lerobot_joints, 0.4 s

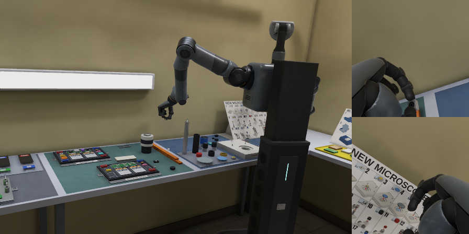R joints 30 34 -12 117 35 -97 23, 590 -207 323, -1 0 -100, 98 22 -1, 16, tips 17 24 108, 26 69 109, 6 44 75, -13 40 67. L joints 1 119 -50 126 22 -34 119, 428 496 172, 1 0 -100, -78 -62 0, 2, tips 17 -32 108, 25 -57 109, 6 -45 63, -14 -42 56. Torso joints 700. Base. Camera -1372 882 588, 95 -24 -21, -23 -97 8
{"right_j1.pos": 29.7, "right_j2.pos": 33.6, "right_j3.pos": -11.9, "right_j4.pos": 117.2, "right_j5.pos": 34.7, "right_j6.pos": -96.8, "right_j7.pos": 22.7, "right_grip.pos": 17, "right_thumb_x.pos": 17.4, "right_thumb_y.pos": 23.8, "right_thumb_z.pos": 108.0, "right_index_x.pos": 25.9, "right_index_y.pos": 68.7, "right_index_z.pos": 109.2, "right_middle_x.pos": 5.6, "right_middle_y.pos": 43.8, "right_middle_z.pos": 75.3, "right_ring_x.pos": -13.1, "right_ring_y.pos": 40.2, "right_ring_z.pos": 67.2, "left_j1.pos": 0.9, "left_j2.pos": 119.0, "left_j3.pos": -50.1, "left_j4.pos": 125.9, "left_j5.pos": 21.9, "left_j6.pos": -34.2, "left_j7.pos": 119.1, "left_grip.pos": 2, "left_thumb_x.pos": 17.2, "left_thumb_y.pos": -32.2, "left_thumb_z.pos": 107.5, "left_index_x.pos": 24.8, "left_index_y.pos": -56.7, "left_index_z.pos": 109.3, "left_middle_x.pos": 5.6, "left_middle_y.pos": -44.8, "left_middle_z.pos": 63.4, "left_ring_x.pos": -13.5, "left_ring_y.pos": -42.4, "left_ring_z.pos": 56.5, "t1.pos": 699.6, "forward.pos": 0.0, "left.pos": 0.0, "turn_left.pos": 0.0}

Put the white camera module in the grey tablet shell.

{"right_j1.pos": 29.3, "right_j2.pos": 33.7, "right_j3.pos": -11.6, "right_j4.pos": 117.7, "right_j5.pos": 34.7, "right_j6.pos": -96.9, "right_j7.pos": 22.6, "right_grip.pos": 17, "right_thumb_x.pos": 17.3, "right_thumb_y.pos": 24.0, "right_thumb_z.pos": 107.6, "right_index_x.pos": 25.9, "right_index_y.pos": 68.8, "right_index_z.pos": 109.2, "right_middle_x.pos": 5.6, "right_middle_y.pos": 43.8, "right_middle_z.pos": 75.4, "right_ring_x.pos": -13.1, "right_ring_y.pos": 40.2, "right_ring_z.pos": 67.3, "left_j1.pos": 0.9, "left_j2.pos": 119.0, "left_j3.pos": -50.0, "left_j4.pos": 126.2, "left_j5.pos": 22.0, "left_j6.pos": -34.7, "left_j7.pos": 119.0, "left_grip.pos": 0, "left_thumb_x.pos": 18.3, "left_thumb_y.pos": -38.9, "left_thumb_z.pos": 105.0, "left_index_x.pos": 24.8, "left_index_y.pos": -49.9, "left_index_z.pos": 105.5, "left_middle_x.pos": 5.6, "left_middle_y.pos": -44.9, "left_middle_z.pos": 63.3, "left_ring_x.pos": -13.3, "left_ring_y.pos": -41.6, "left_ring_z.pos": 56.9, "t1.pos": 699.6, "forward.pos": 24.2, "left.pos": 1.2, "turn_left.pos": 6.1}
